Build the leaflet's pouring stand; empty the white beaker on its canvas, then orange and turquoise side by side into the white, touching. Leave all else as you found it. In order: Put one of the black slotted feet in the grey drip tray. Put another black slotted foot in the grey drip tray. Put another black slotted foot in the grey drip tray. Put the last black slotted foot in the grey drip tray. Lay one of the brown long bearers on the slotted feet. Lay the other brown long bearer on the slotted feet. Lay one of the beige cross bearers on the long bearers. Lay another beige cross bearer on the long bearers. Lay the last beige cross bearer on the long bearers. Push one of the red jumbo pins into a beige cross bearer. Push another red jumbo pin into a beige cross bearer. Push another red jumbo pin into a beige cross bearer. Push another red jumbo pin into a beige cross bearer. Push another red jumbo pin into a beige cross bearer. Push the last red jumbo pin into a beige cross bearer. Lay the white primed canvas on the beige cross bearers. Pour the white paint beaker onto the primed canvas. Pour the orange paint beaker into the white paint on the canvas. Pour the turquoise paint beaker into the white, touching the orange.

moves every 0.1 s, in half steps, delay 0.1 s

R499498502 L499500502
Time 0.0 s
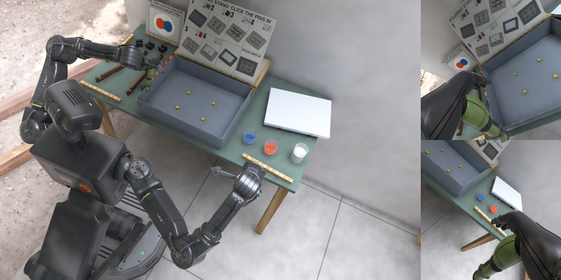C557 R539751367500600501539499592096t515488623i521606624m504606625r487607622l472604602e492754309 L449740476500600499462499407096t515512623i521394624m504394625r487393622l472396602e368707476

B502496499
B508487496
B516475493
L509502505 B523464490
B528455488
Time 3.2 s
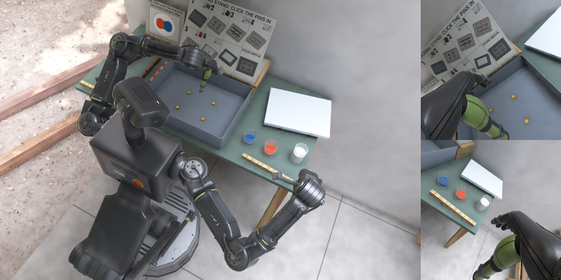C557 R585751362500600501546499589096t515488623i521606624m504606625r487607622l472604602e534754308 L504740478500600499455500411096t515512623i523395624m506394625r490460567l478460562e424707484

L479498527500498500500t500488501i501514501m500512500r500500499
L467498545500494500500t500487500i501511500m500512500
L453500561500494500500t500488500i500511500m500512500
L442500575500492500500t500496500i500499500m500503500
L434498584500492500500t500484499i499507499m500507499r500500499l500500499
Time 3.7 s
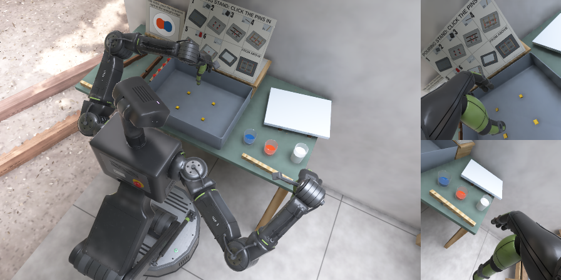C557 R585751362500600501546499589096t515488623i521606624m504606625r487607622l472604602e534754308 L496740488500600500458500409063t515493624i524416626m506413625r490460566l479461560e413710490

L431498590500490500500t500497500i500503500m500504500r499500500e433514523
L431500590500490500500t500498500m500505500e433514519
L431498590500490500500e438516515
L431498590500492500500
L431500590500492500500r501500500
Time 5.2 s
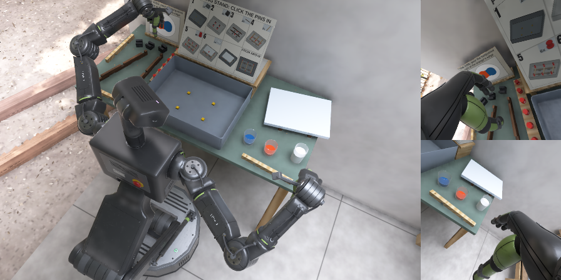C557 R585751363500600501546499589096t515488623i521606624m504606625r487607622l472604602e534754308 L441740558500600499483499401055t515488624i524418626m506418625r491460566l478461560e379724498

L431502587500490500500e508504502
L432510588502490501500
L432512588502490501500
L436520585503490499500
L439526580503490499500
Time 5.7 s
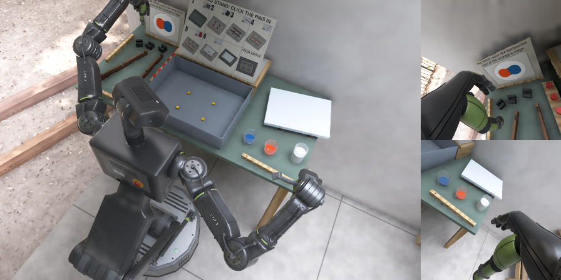C557 R585751363500600501546499589096t515488623i521606624m504606625r487607622l472604602e534754308 L423742581500600499492499400055t515488624i524418626m506418625r491460566l478461560e385726500

L449532567502490501500
L462536552500492500500
L473536538502494501500
L482522522502496501500
L492508509
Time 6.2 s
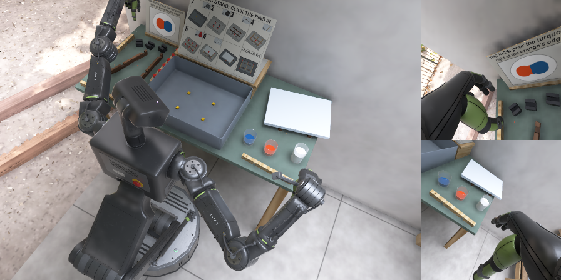C557 R585751363500600501546499589096t515488623i521606624m504606625r487607622l472604602e534754308 L411752595500600500499500400055t515488624i524418626m506418625r491460566l478461560e399728501

hold
hold
hold
L498512503500498500500
L498526503
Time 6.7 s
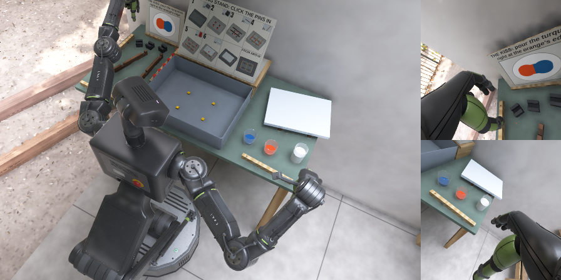C557 R585751363500600501546499589096t515488623i521606624m504606625r487607622l472604602e534754308 L411752596500600500500500400055t515488624i524418626m506418625r491460566l478461560e400728502

L494546506500496500500
L493560508501496498500
L495576509501496498500
L494588510500494500500e465538505
L494594510500494500500
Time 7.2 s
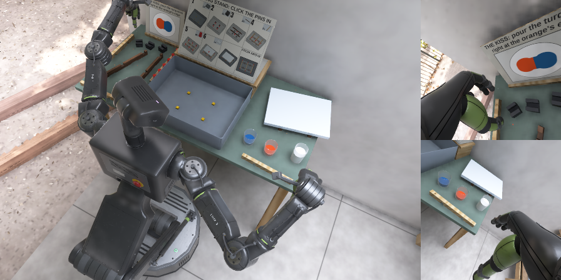C557 R585751363500600501546499589096t515488623i521606624m504606625r487607622l472604602e534754308 L410768597500600500504500400055t515488624i524418626m506418625r491460566l478461560e386738504

L494594510500494500500
L494588510500494500500
L495580509
L497566505500496500500
L498552503
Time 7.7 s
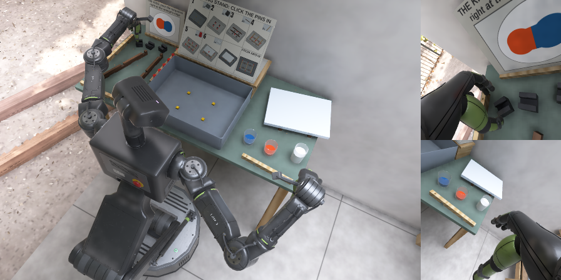C557 R585751363500600501546499589096t515488623i521606624m504606625r487607622l472604602e534754308 L409791600499600500509500400055t515488624i524418626m506418625r491460566l478461560e384749505

L499538502
L499528502
L500516500
hold
hold
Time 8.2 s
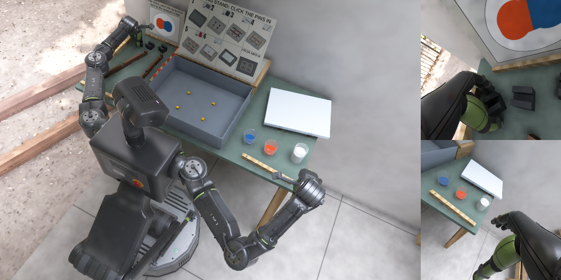C557 R585751363500600501546499589096t515488623i521606624m504606625r487607622l472604602e534754308 L409799600499600500510500400055t515488624i524418626m506418625r491460566l478461560e383752505

Lt500494500i500506500m500506500
Lt500488500i500512500m500512500
Lt500488500i500512500m500512500
Lt500489500i500512500m500511500
Lt500499500i500507500m500502500
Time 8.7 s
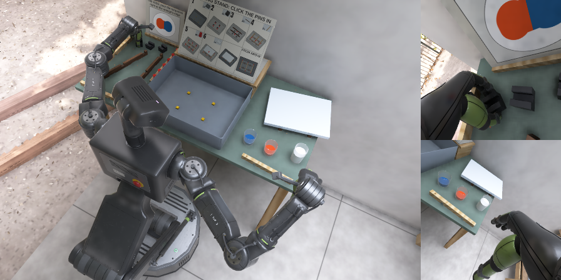C557 R585751363500600501546499589096t515488623i521606624m504606625r487607622l472604602e534754308 L409799600499600500510500400033t515478625i524430626m506430626r491460566l478461560e383752505

Lt502478493i498512496m500510496r500500499l501500498
Lt505455479i497521491m499520490r500500497l501500497
Lt508444467i496528487m499526486
L499496502t508445467i496530487m499527486r500500497l501500497
L499484502t508444464i498534485m501530484r500500497
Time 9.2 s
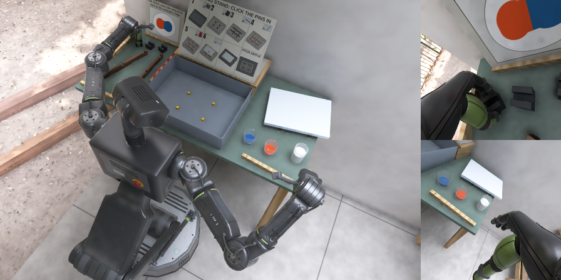C557 R585751363500600501546499589096t515488623i521606624m504606625r487607622l472604602e534754308 L409799600499600500510500400029t517475624i522430625m502432624r491460563l479461557e383752505

L500466500t506445465m503529485l501500497
L498444499500504500500t505448470i493530488m501527487r499500497
L498426499500506500500t504454477i497526491m501523490l500500498
L501416498500506500500t502460482i495523492m502520492r500499497l500499498
L505414496500506500500t504465487i493518494m501517493e516454496
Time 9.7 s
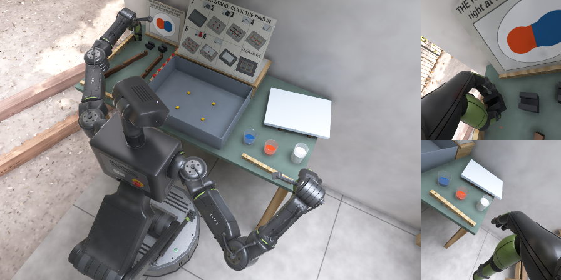C557 R585751363500600501546499589096t515488623i521606624m504606625r487607622l472604602e534754308 L409784600499600500506500400029t514476624i526432625m507431625r490460559l479461553e385745505

L517422482500508500500t504472491i496515496m499514495r500499498l500499499
L534432466500510500500t504475492i497514496m499513495l500499499
L551448449500510500500t504476493i497513497m499512496r499499499
L564460433498512499500t504475492i497514496l500499499
L573472427498512499500t505466487i498518494m500517493r500498499
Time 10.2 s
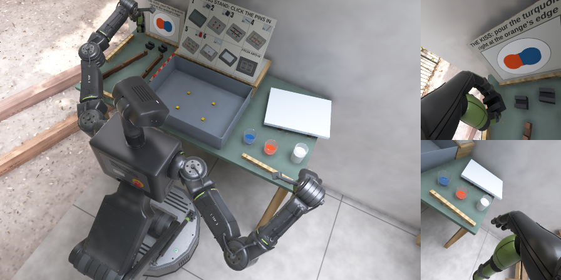C557 R585751363500600501546499589096t515488623i521606624m504606625r487607622l472604602e534754308 L422766587500600500496500400030t515477624i524431626m506431625r490459557l478459551e380737502

L574480425500510500500t505458482i497523492m500521491e482484494
L577488424500510500500t506454478i497526490m499523489e490484494
L577492424498510499500t506453477i496526490e499490497
L577498424498510499500t506454477e507492500
L577498424498510499500t505456479i496525491m501522490e513490501
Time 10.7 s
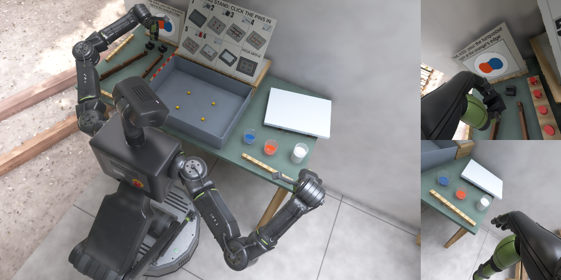C557 R585751363500600501546499589096t515488623i521606624m504606625r487607622l472604602e534754308 L443764567500600501487501401029t516476624i522431626m504432625r490457556l478459551e378734501

L577500424498508499500t505459482i498524492m501520492e522488501
L577500424498508499500t504461484i499522492m500519492e529488503
L578500423498510499500t503464486i499521493m499517493e533488503
L577498424498510499500t503466488i499519494m500516494
L577500424500510500500t502468489i498518494m500515494
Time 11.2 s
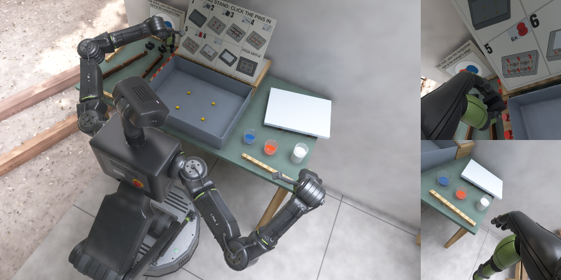C557 R585751363500600501546499589096t515488623i521606624m504606625r487607622l472604602e534754308 L462764548500600500479500402030t516476624i524432626m506432625r490457556l478459551e385731502

L577500424500510500500t502469490i498517495
L577500424498510499500t502470490i498516495m500514495e557484498
L577500424498508499500t503467488i498517495m500515494e559482495
L575500423500508500500t504463486i498519494m499517493e564484493
L575502423500510500500t505459482i497522492m499520491e568488491
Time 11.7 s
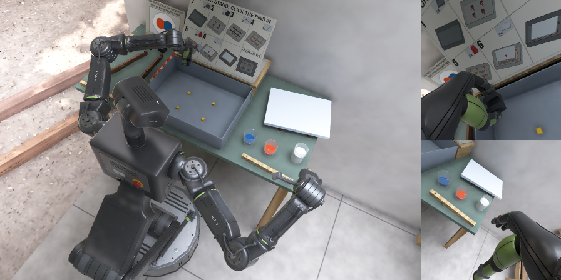C557 R585751363500600501546499589096t515488623i521606624m504606625r487607622l472604602e534754308 L483764527500600500471500404030t515477624i524432626m507432625r490457556l478459551e400727501

L577504424498510499500t505457481i497523492m499521491e570490488
L576508426498510499500e572492484
L574510425498510499500
L573514427500510500500t505459483i496521493m498520492
L567522433500510500500t505462485i496520494m498518493
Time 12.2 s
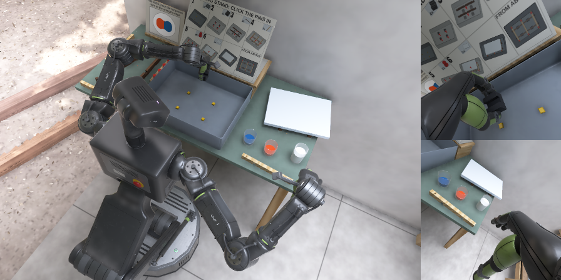C557 R585751363500600501546499589096t515488623i521606624m504606625r487607622l472604602e534754308 L504766507500600500463500407029t515477624i524432625m508432625r490457556l478459551e419726497

L557530443500510500500t505465487i497518494m498517493
L537536464498508499500t504467488m498516494
L518542481499506497500t504468489i499517495m499515494e520514498
L506554494501506498500t504469489m499514494
L500560500500506500500i498516495
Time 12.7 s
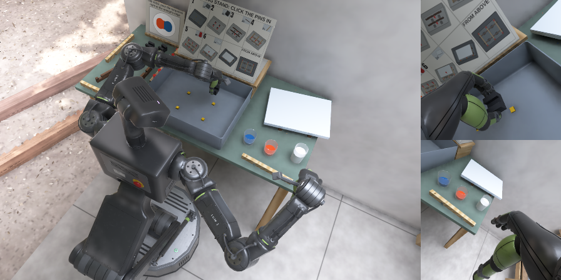C557 R585751363500600501546499589096t515488623i521606624m504606625r487607622l472604602e534754308 L513777497500600500456500410030t516477624i524432626m506432625r490457556l478459551e428730495

L498552503t503470490
L499534502t503466488i497518494m499515494
L499518502t504462485i498520493m500517493
Li498521493m500518493
Lt504461484
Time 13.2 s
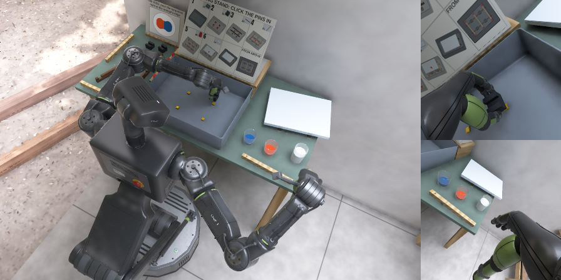C557 R585751363500600501546499589096t515488623i521606624m504606625r487607622l472604602e534754308 L513786497500600500455500411030t516477624i525432626m507432625r490457556l478459551e428735497

L497498501t503462485
L497500501t503463486i496519494m499517493
L499510502
L499522502t504465487i497518494
L499532502503500499500t504466488m498516494
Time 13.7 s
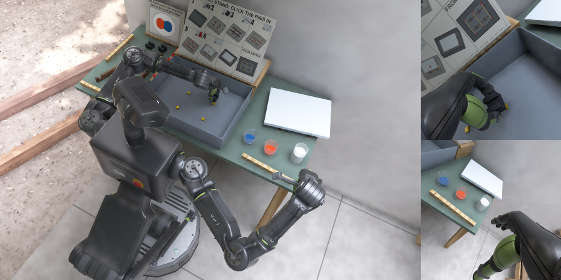C557 R585751363500600501546499589096t515488623i521606624m504606625r487607622l472604602e534754308 L513788497500600500455500411030t515477624i523432626m507432625r490457556l478459551e428736497

L499534502
L500532500t504467489i498517495m499515494
L499526502
L499518502t504467488e503504499
L499514502e504498498
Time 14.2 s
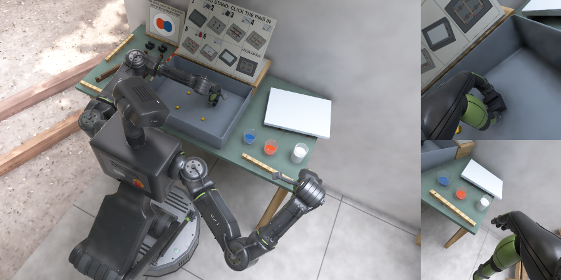C557 R585751363500600501546499589096t515488623i521606624m504606625r487607622l472604602e534754308 L513796498500600501455501411030t516477624i524432626m506432625r490457556l478459551e429740497

L498514499t504466487i498518494m499516493e503504499
L498514499t504463485i497520493m499518492
L497508501t504462485i497521493
Lt504461484m499519492
Lt505459483i498522493
Lt505460483i497522492
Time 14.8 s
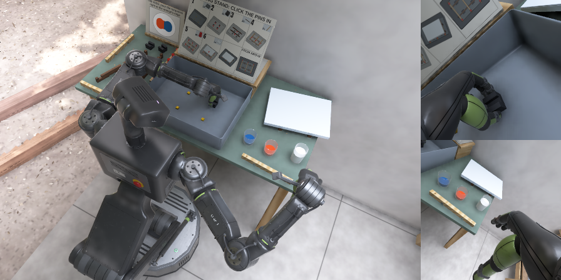C557 R585751363500600501546499589096t515488623i521606624m504606625r487607622l472604602e534754308 L513798498500600501455501411030t516477624i524432626m506432625r490457556l478459551e429740498

Lt503469489i498516495m500515494
Lt501489498i499506499m500505499
Lt500501500i500499500m500499500
Lt500503500i500497500m500497500
Lt500504500i500495500m500495500
Lt500506500i500492500m500492500r500500503l500500503
Lt500504500i500495500m500495500r500501504l500501503
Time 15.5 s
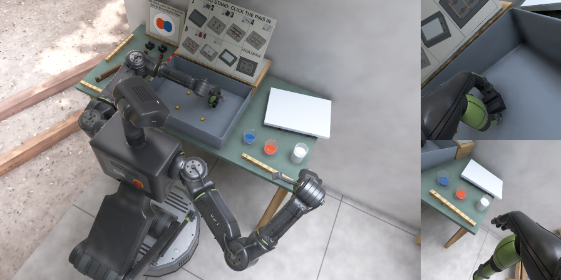C557 R585751363500600501546499589096t515488623i521606624m504606625r487607622l472604602e534754308 L513799498500600501455501411041t515482624i524426626m506426625r490457557l478459552e429741498

Lt500501500m500498500r500502507l501502506
L500496500l500502504
L500484500t500499500i500501499r499499503l500500503
L499468502t500504500i500495499m500495500r500500502l500500502
L499446502500502500500i500495500r500500502
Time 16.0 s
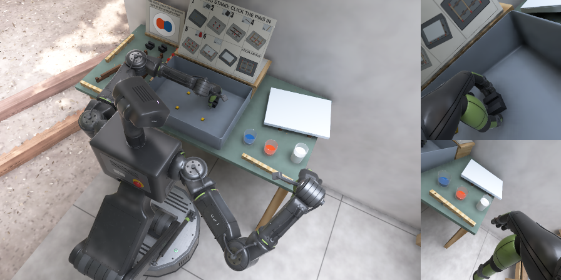C557 R585751363500600501546499589096t515488623i521606624m504606625r487607622l472604602e534754308 L513795497500600501455501411046t515484624i524423625m506423625r490458564l478460558e429739497

L497430501
L496420502501500503500r500501501l500500501
L491422507502500504500r500501501e498456487
L475432515502502504500e480458495
L454444531502502504500e459468506
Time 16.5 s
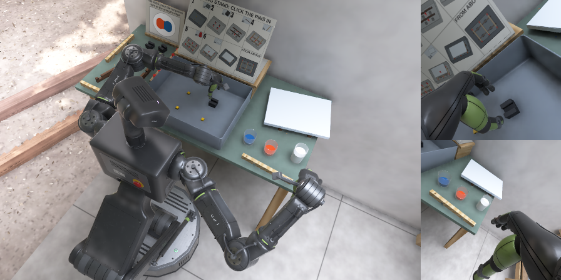C557 R586751362500600501546499589096t515488623i521606624m504606625r487607622l472604602e534754308 L511776499498600503454502411053t515487624i524419626m506419625r490460566l478461559e426729496

L432458546501502505500l501500500e437482516
L418470556501502505500e423490520
L412482560500502504500e416498520
L409490560502502504500e414504517
L411496561502502504500e414508512
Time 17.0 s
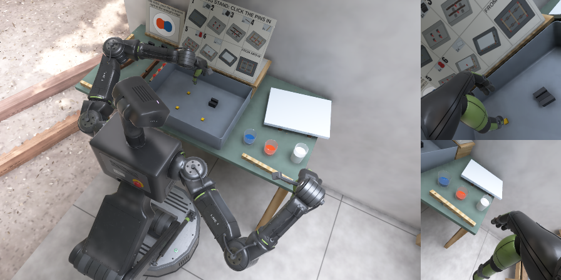C557 R585751363500600501546499589096t515488623i521606624m504606625r487607622l472604602e534754308 L487769514494600505452501412053t515487624i524419626m506419625r490460566l479461559e405727501

L411498564501502505500e416512509
L416498569501502505500e421514505
L418500573502502504500e427518501
L422500575502502504500e432516497
L424500578501502505500e440514495
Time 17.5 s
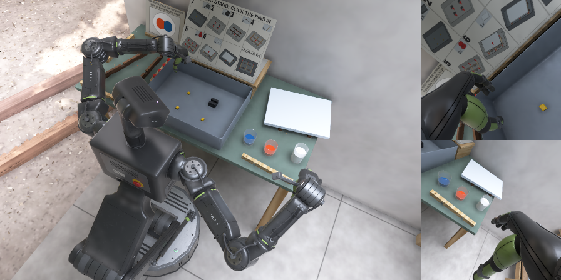C557 R585751363500600501546499589096t515488623i521606624m504606625r487607622l472604602e534754308 L467769531491599507450501413053t515487624i524419626m506419625r490460566l479461559e384731502

L428500583e452516495
L432500585502500504500e459516495
L435500587502502504500e470514496
L439498589502502504500e479512497
L442500591502502504500e489508498
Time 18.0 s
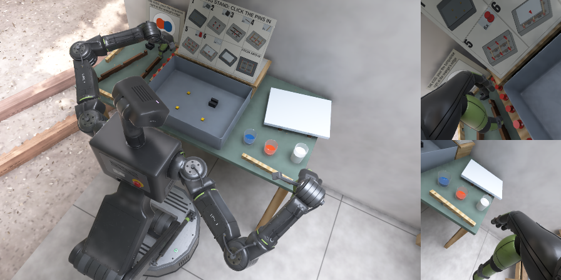C557 R585751363500600501546499589096t515488623i521606624m504606625r487607622l472604602e534754308 L449769553487599508449500414053t515487624i524419626m506419625r490460566l479461559e374735500

L444500592502502504500
L446500596504502505500
L447502594
L448506592502502504500
L448510592504502505500
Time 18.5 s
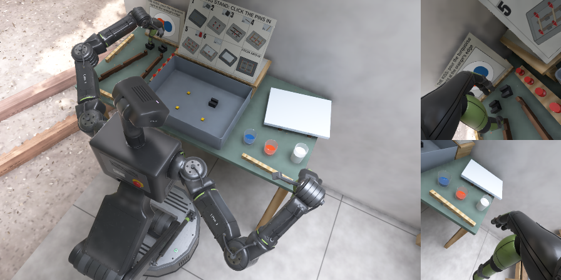C557 R585751363500600501546499589096t515488623i521606624m504606625r487607622l472604602e534754308 L434769578484598510447500415053t515487624i524419626m506419625r490460566l479461559e377738502

L454516587504502505500
L460522576502502504500
L470530555502502504500
L484536532
L494546515503502502500
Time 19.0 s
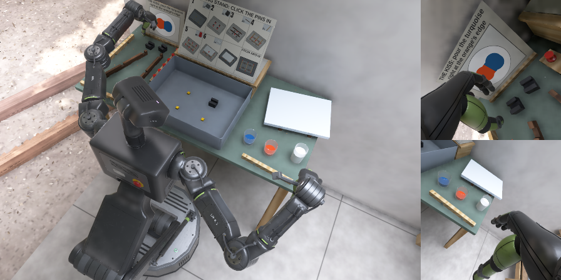C557 R585751363500600501546499589096t515488623i521606624m504606625r487607622l472604602e534754308 L425776595481597512446500416053t515487624i524419626m506419625r490460566l479461559e387742505

L497554505e488520505
L499548502502500501500
L500536500
L500518500
hold
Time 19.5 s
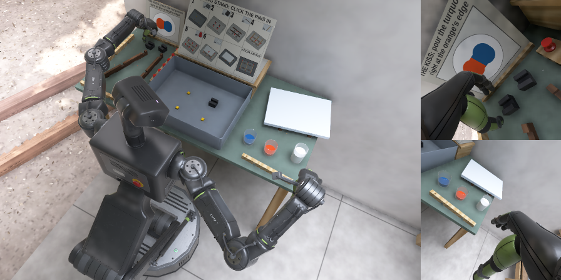C557 R585751363500600501546499589096t515488623i521606624m504606625r487607622l472604602e534754308 L425787596480597513445500416053t515487624i524419626m506419625r490460566l479461559e385746505

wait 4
L497500501
hold
hold
hold
L499512502
L499528502
L499542502
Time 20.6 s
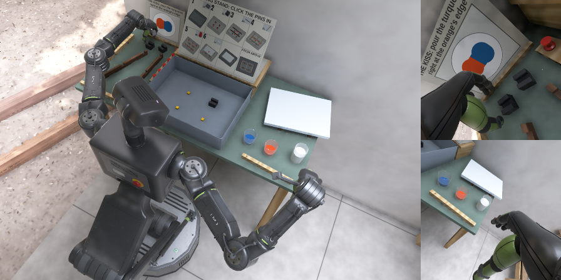C557 R585751363500600501546499589096t515488623i521606624m504606625r487607622l472604602e534754308 L424789596480597513445500416053t515487624i524419626m506419625r490460566l479461559e385748505

L499546502
L500542500
L500530500
L499514502
L499504502
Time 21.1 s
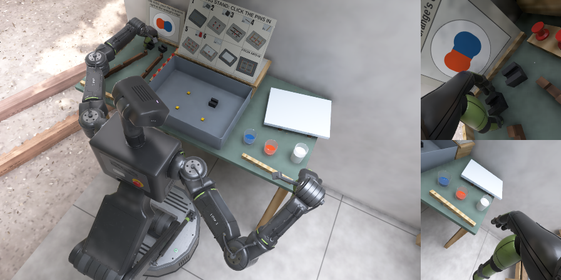C557 R585751363500600501546499589096t515488623i521606624m504606625r487607622l472604602e534754308 L424799596480597513445500416053t515487624i524419626m506419625r490460566l479461559e384752505

hold
Lt500494500i500506500m500506500
Lt500488500i500512500m500512500
Lt500488500i500512500m500512500
Lt500489500i500508500m500511500
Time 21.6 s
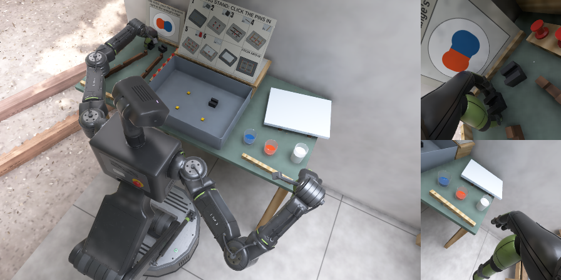C557 R585751363500600501546499589096t515488623i521606624m504606625r487607622l472604602e534754308 L424799596480597513445500416034t515478625i524429626m506429625r490460566l479461559e384752505

Lt500501500i500502500m500501500
Lt502477493i498512497m500510496r500500499l500500499
Lt505455479i497523492m499521490r500500497l500500497
Lt508444466i496531487m499528485
L498496499i496531486r500500497l501500497
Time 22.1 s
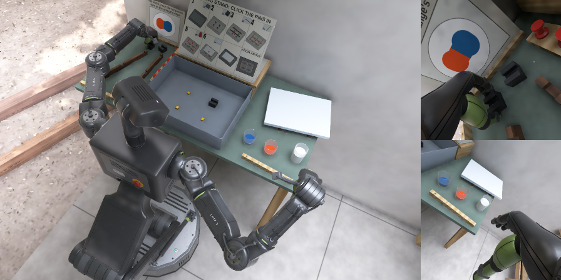C557 R585751363500600501546499589096t515488623i521606624m504606625r487607622l472604602e534754308 L424799596480597513445500416029t516475624i523430626m504431625r490460564l479461557e384752505

L498484499t507446466i497534485m500530484r500500497
L499466502t505448469m503528486r500500497l501499498
L499442502t503452474i498532488m502526488r500500497l500500498
L500424500t502456478i498527490m499523490r500500497l500500498
L501414498500498500500t501461483i498523492m498520492l500500498e515454497
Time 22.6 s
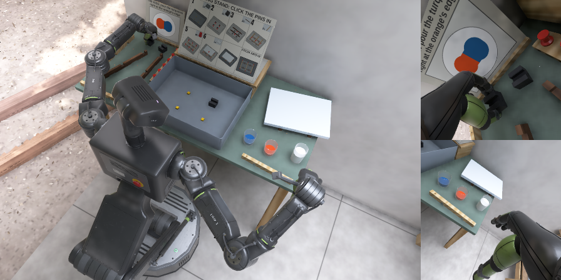C557 R585751363500600501546499589096t515488623i521606624m504606625r487607622l472604602e534754308 L424788596480597513445500416029t515476624i524432626m508431625r491460559l479460554e385747505

L504414493t502468488i497518495m497517494r500499498l500499498
L514422476499498502500t503472491i498515496m498515495
L527434458499496502500t504475492i498513496m498514495r499499499l500499499
L541448438500496500500t504476493m499513495r499499499l500499499
L553460422t503475492
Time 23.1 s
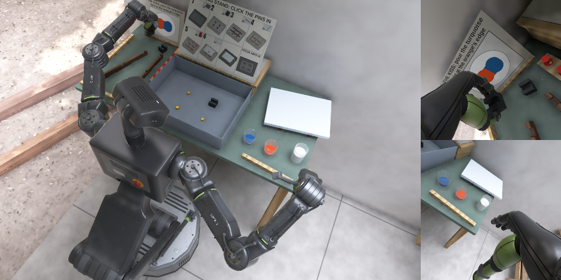C557 R585751363500600501546499589096t515488623i521606624m504606625r487607622l472604602e534754308 L432768585479597513448500415030t514477624i525432625m506431625r490459557l478459551e383737503

L559474414500498500500t504466488i497517495m499517494r500498499
L561482411t506457481i496522492m499521491e486476492
L561488411498496499500t507453477i496525490m499524489e495476493
L561492411e505480496
L561498411e513486498
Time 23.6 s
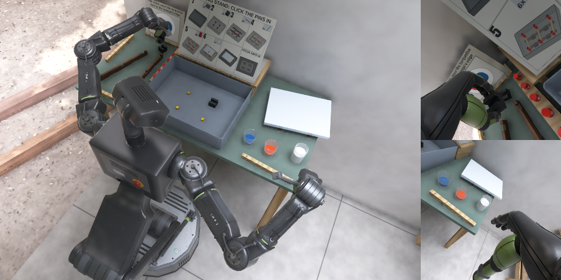C557 R585751363500600501546499589096t515488623i521606624m504606625r487607622l472604602e534754308 L447764564479597512450500414029t515476624i523432625m505432625r490457556l478458551e380732501

L561498411498498499500t506454478i498525491m500523490e522484499
L562502409t505457481i498523492m501521491e526484499
L562502409499498502500t504461484i498521493m501519492
L561502411499498502500t504464486i498519494m501517493
L561506411498496499500t503467488i498518495m499516494
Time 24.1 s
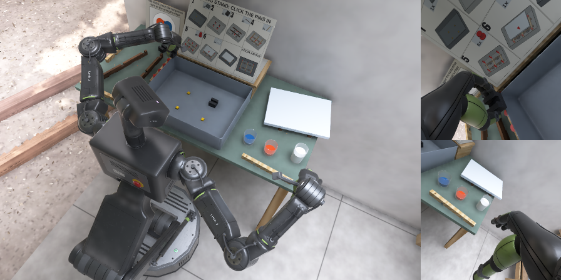C557 R585751363500600501546499589096t515488623i521606624m504606625r487607622l472604602e534754308 L464764539478597512451500413030t515476624i524432625m506432625r490457556l478458551e388727501

L561510411t503469489i498516495m499515494e553482496
L560516413t503471491m499514495
L554522420499498502500t502472491i498515496
L547528432t503470490i498516495
L532536454498498499500t503468489m500515494
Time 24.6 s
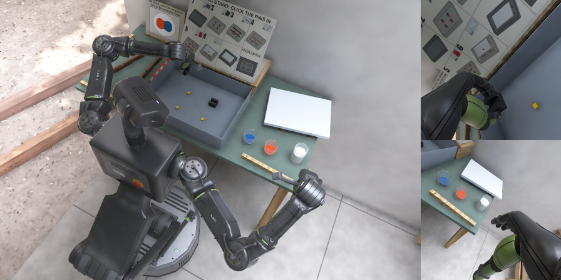C557 R585751362500600501546499589096t515488623i521606624m504606625r487607622l472604602e534754308 L480769517478597512453500412030t515477624i524432626m506432626r490457556l478458551e403725500

L516544477t504461484i498520493m500518492
L504554493t505458482i497522492m499520491e511516504
L500560500
L499552502500498500500
L499538502
